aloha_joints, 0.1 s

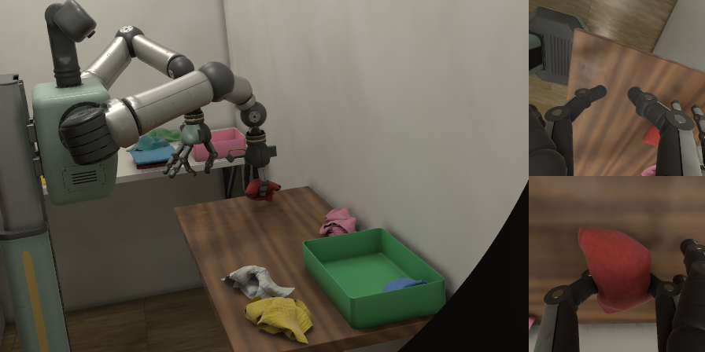R joints 104 -15 -116 61 -70 26 79, 552 122 52, 0 1 -100, 1 100 1, 7, tips 0 -15 143, 23 78 145, 0 10 145, -23 78 145. L joints 129 50 -124 133 -71 16 -2, 401 239 117, -1 0 -100, 99 17 -1, 25, tips 0 22 145, 23 -102 129, 0 -20 146, -23 -100 131. Torso joints 648. Base. Camera -3 -1859 686, 27 92 -27, 95 -30 -9
[2.254, 0.864, -2.165, 2.321, -1.246, 0.282, -0.028, 0.19, 0.000, 0.022, 0.145, 0.023, -0.102, 0.129, 0.000, -0.020, 0.146, -0.023, -0.100, 0.131, 1.817, -0.264, -2.020, 1.069, -1.215, 0.451, 1.371, 0.05, 0.000, -0.015, 0.143, 0.023, 0.078, 0.145, 0.000, 0.010, 0.145, -0.023, 0.078, 0.145, 0.648, 0.000, 0.000, 0.000]

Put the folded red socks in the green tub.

[2.253, 0.864, -2.166, 2.320, -1.246, 0.282, -0.028, 0.19, 0.000, 0.022, 0.145, 0.023, -0.102, 0.129, 0.000, -0.021, 0.146, -0.023, -0.104, 0.128, 1.862, -0.227, -1.989, 1.111, -1.247, 0.466, 1.366, 0.00, 0.000, -0.006, 0.140, 0.023, 0.077, 0.145, 0.000, -0.005, 0.138, -0.023, 0.078, 0.145, 0.648, 0.000, 0.000, 0.000]
